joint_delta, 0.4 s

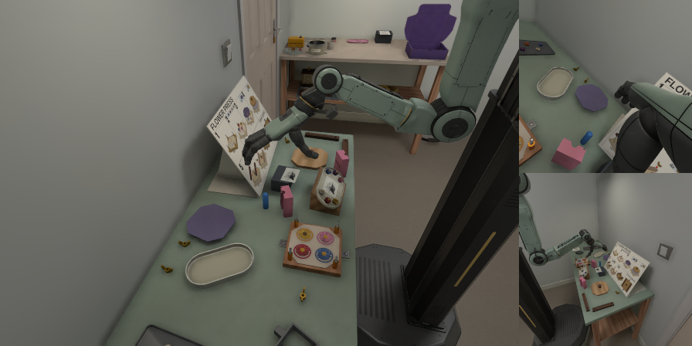R joints -6 -9 122 15 -78 -12, 481 121 170, -3 12 -99, 93 36 1, 115, tips 19 -44 126, 27 156 126, 5 156 127, -17 156 122. Torso joints 787. Base. Camera 347 786 677, 23 -75 -62, -96 -26 -4

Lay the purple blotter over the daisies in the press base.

R497498502497501502500t501500500i500499500m501500501r500501500 B507500470
